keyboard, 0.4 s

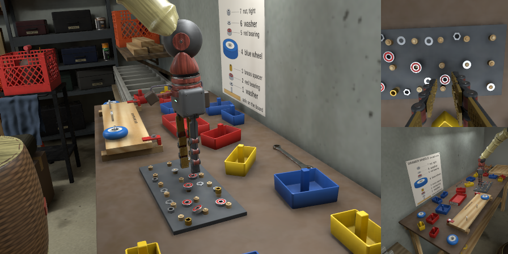R -21 335 757, 0 100 0, -34 0 94, 27. Base. Camera 387, -2 31 95, 100 7 0

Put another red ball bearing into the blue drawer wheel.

> a1 f3 w1
